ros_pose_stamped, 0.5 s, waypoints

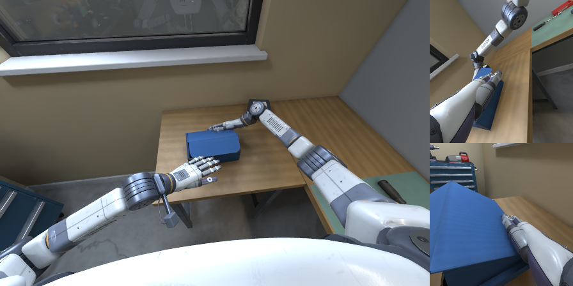R 597 -111 901, -41 34 -85, 63 78 1, 29, tips 55 104 74, 27 143 97, 4 153 102, -17 145 98, -40 125 83. L 349 24 971, 13 -20 -97, -52 82 -24, 29, tips 55 -104 74, 27 -144 97, 4 -153 102, -18 -145 97, -40 -122 85. Base. Head -7 52. Camera 123 -8 1502, 61 -7 -79, -12 -99 0
right_pose: {position: {x: 0.5965, y: -0.1111, z: 0.9006}, orientation: {x: -0.318, y: -0.906, z: -0.096, w: 0.261}}
right_gripper: {position: 0.0289}
right_thumb: {thumb_x: 0.0545, thumb_y: 0.1043, thumb_z: 0.0742}
right_index: {index_x: 0.0265, index_y: 0.1433, index_z: 0.0967}
right_middle: {middle_x: 0.0044, middle_y: 0.1532, middle_z: 0.1019}
right_ring: {ring_x: -0.0172, ring_y: 0.1447, ring_z: 0.0976}
right_little: {little_x: -0.0401, little_y: 0.1247, little_z: 0.0831}
left_pose: {position: {x: 0.3493, y: 0.0244, z: 0.9713}, orientation: {x: -0.280, y: 0.952, z: -0.118, w: 0.035}}
left_gripper: {position: 0.0294}
left_thumb: {thumb_x: 0.0555, thumb_y: -0.1040, thumb_z: 0.0743}
left_index: {index_x: 0.0266, index_y: -0.1437, index_z: 0.0971}
left_middle: {middle_x: 0.0041, middle_y: -0.1531, middle_z: 0.1017}
left_ring: {ring_x: -0.0178, ring_y: -0.1452, ring_z: 0.0973}
left_little: {little_x: -0.0402, little_y: -0.1224, little_z: 0.0850}
base: {forward: 0.0000, left: 0.0000, turn_left: 0.000}
head: {pan: -0.117, tilt: 0.909}

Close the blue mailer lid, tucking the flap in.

right_pose: {position: {x: 0.5962, y: -0.1124, z: 0.8961}, orientation: {x: -0.318, y: -0.908, z: -0.091, w: 0.258}}
right_gripper: {position: 0.0292}
right_thumb: {thumb_x: 0.0492, thumb_y: 0.1047, thumb_z: 0.0771}
right_index: {index_x: 0.0264, index_y: 0.1432, index_z: 0.0968}
right_middle: {middle_x: 0.0046, middle_y: 0.1527, middle_z: 0.1025}
right_ring: {ring_x: -0.0173, ring_y: 0.1446, ring_z: 0.0976}
right_little: {little_x: -0.0401, little_y: 0.1252, little_z: 0.0826}
left_pose: {position: {x: 0.3968, y: 0.0316, z: 0.9544}, orientation: {x: -0.254, y: 0.959, z: -0.118, w: 0.032}}
left_gripper: {position: 0.0289}
left_index: {index_x: 0.0266, index_y: -0.1431, index_z: 0.0979}
left_middle: {middle_x: 0.0043, middle_y: -0.1523, middle_z: 0.1026}
left_little: {little_x: -0.0401, little_y: -0.1228, little_z: 0.0844}
base: {forward: 0.0001, left: -0.0001, turn_left: 0.000}
